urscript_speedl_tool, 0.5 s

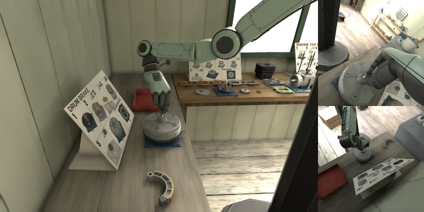R 12 422 806, 0 100 1, 36 0 -93, 10, tips 19 36 148, 21 76 150, 8 54 76, -14 51 67. Camera 575, 0 45 89, 100 0 0

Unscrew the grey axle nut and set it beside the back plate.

speedl(in_tool([-0.027, 0.094, -0.009, 0.01, -0.02, 0.72]), a=5)
rq_move(255)
set_thumb([0.000, 0.000, 0.000])
set_index([0.000, 0.000, 0.000])
set_middle([0.000, 0.000, 0.000])
set_ring([0.000, 0.000, 0.000])
